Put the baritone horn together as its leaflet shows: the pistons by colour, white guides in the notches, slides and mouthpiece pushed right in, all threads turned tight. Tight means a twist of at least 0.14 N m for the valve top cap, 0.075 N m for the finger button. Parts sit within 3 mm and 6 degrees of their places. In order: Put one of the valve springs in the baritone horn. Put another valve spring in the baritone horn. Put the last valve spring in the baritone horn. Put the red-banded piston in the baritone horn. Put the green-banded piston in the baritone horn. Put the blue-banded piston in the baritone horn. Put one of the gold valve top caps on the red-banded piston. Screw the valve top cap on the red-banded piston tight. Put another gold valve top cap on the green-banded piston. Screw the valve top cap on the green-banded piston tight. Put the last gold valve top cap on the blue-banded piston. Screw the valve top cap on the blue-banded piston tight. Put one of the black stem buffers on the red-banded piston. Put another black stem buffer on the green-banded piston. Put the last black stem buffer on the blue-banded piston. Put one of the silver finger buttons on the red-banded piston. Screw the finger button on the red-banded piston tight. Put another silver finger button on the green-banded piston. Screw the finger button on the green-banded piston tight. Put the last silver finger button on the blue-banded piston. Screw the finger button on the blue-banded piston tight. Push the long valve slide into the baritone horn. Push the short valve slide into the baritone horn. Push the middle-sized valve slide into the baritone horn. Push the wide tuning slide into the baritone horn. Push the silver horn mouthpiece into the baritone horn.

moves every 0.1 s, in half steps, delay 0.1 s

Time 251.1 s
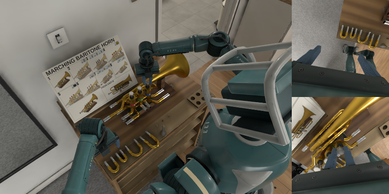C552 R494709432499600500598501519022e569648432 L455700332500600500577500564110e453647257

R500500500500594500500
R500500500500618500500
R500500500501622501500
R500500500503622500500
R499500501503622500500
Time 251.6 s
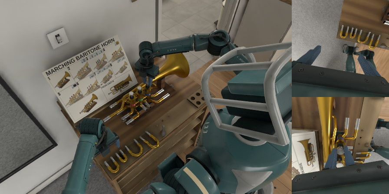C552 R494709432499600499577500437022e569646431 L455700332500600500577500564110e453647257

R499500501501622501500e499484496
R500500503501624501500
R500498503501624501500
R500498503503624500500
R500498503503622500500
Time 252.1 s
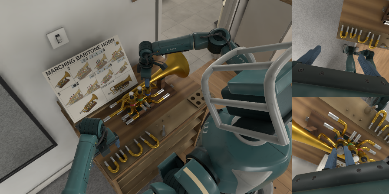C552 R494709432499600498479498402022e568643430 L455700332500600500577500564110e453647257

R500498503503622500500
R501498501503622500500
R501498501503622500500e495478491
R501498501503622500500
R501498501501624499500
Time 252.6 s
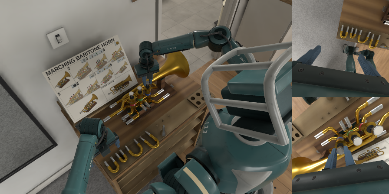C552 R494709432499600499403498474022e568640429 L455700332500600500577500564110e453647257

R501500501501622499500
R501500501501620499500
R501500501501610499500
R501500501500592500500
R501500501501554501500
